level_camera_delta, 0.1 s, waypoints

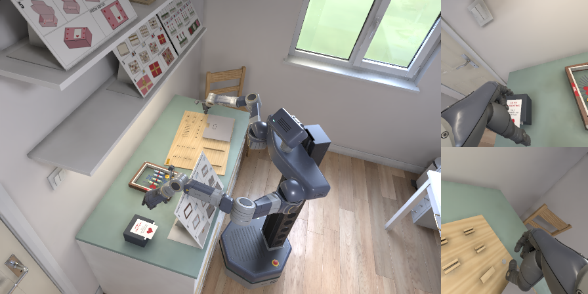R 9 1376 1742, -1 100 4, -24 -4 97, 8, tips 18 30 106, 18 64 107, 6 44 74, -10 40 66, -21 39 60. L -207 1220 809, -4 99 13, 98 2 17, 64, tips 15 7 125, 15 -101 125, 6 -44 74, -9 -40 66, -21 -40 60. Base. Camera 1422, 7 70 71, 100 -9 0

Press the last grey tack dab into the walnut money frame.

R499500499500499500501t499501500i500499501m500500500r500500499l500500499 L500501500501500499499t501500500i500501500m500500500l500500500 B500500500
